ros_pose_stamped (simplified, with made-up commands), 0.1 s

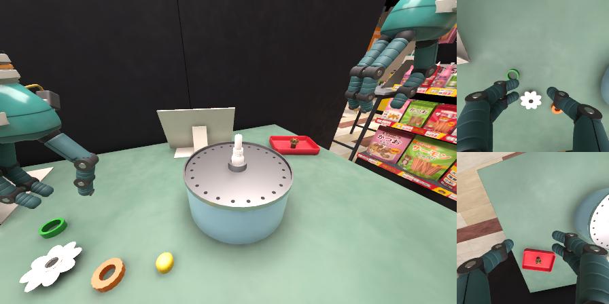R 417 -331 195, 1 0 -100, 0 100 0, 62, tips 0 -40 146, 12 39 147, -12 39 147. L 409 201 87, 0 -1 -100, 1 -100 1, 45, tips 0 31 146, 12 -30 147, -12 -30 147. Base. Head -11 30. Camera 196 -17 251, 85 -16 -50, -19 -98 0
right_pose: {position: {x: 0.4174, y: -0.3309, z: 0.1954}, orientation: {x: 0.000, y: 1.000, z: 0.001, w: 0.003}}
right_gripper: {position: 0.0620}
right_thumb: {thumb_x: 0.0000, thumb_y: -0.0402, thumb_z: 0.1455}
right_index: {index_x: 0.0115, index_y: 0.0388, index_z: 0.1465}
right_middle: {middle_x: -0.0115, middle_y: 0.0390, middle_z: 0.1469}
left_pose: {position: {x: 0.4095, y: 0.2006, z: 0.0871}, orientation: {x: 1.000, y: 0.004, z: 0.002, w: 0.005}}
left_gripper: {position: 0.0446}
left_thumb: {thumb_x: 0.0000, thumb_y: 0.0315, thumb_z: 0.1459}
left_index: {index_x: 0.0115, index_y: -0.0302, index_z: 0.1468}
left_middle: {middle_x: -0.0115, middle_y: -0.0303, middle_z: 0.1468}
base: {forward: 0.0000, left: 0.0000, turn_left: 0.000}
head: {pan: -0.186, tilt: 0.525}

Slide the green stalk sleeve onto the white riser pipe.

right_pose: {position: {x: 0.4175, y: -0.3309, z: 0.1951}, orientation: {x: 0.000, y: 1.000, z: 0.000, w: 0.002}}
right_gripper: {position: 0.0629}
right_thumb: {thumb_x: 0.0000, thumb_y: -0.0404, thumb_z: 0.1455}
right_index: {index_x: 0.0115, index_y: 0.0391, index_z: 0.1466}
right_middle: {middle_x: -0.0115, middle_y: 0.0398, middle_z: 0.1469}
left_pose: {position: {x: 0.4095, y: 0.2383, z: 0.0621}, orientation: {x: 1.000, y: 0.004, z: 0.002, w: 0.004}}
left_gripper: {position: 0.0448}
left_thumb: {thumb_x: 0.0000, thumb_y: 0.0314, thumb_z: 0.1459}
left_index: {index_x: 0.0115, index_y: -0.0305, index_z: 0.1469}
left_middle: {middle_x: -0.0115, middle_y: -0.0306, middle_z: 0.1469}
base: {forward: 0.0000, left: -0.0002, turn_left: 0.000}
head: {pan: -0.184, tilt: 0.524}
